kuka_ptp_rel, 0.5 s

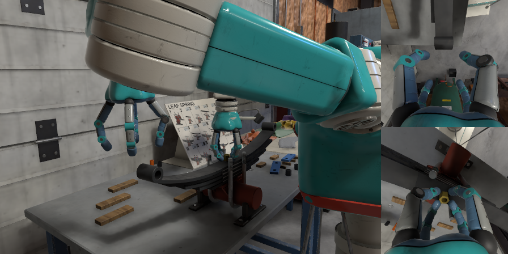R joints 93 20 -73 101 -88 90 -146, 343 31 158, 0 -1 -100, 42 91 0, 26, tips 0 -20 123, 19 0 123, 0 20 123, -20 0 123. L joints 73 89 -50 117 -72 100 -93, 377 367 264, -1 -1 -100, -78 -63 1, 77, tips 0 45 123, 45 0 123, 0 -45 123, -45 0 123. Torso joints 425. Base. Camera 18 755 381, 51 -84 -17, -86 -52 -3

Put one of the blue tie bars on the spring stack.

R: PTP_REL {A1 -0.18, A2 -0.01, A3 0.07, A4 0.07, A5 -0.18, A6 0.02, A7 -19.44}
R: GRIP(25.8)
L: GRIP(76.5)
